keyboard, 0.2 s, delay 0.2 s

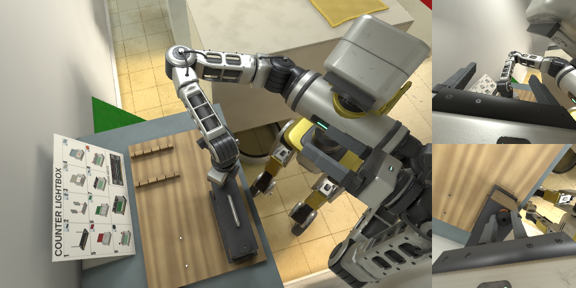R 3 805 296, 0 100 0, 50 0 87, 28. L 176 414 218, -72 6 69, 61 53 59, 110. Base. Camera 1845, -2 89 46, 100 3 0

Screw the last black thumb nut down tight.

R> e1 z13
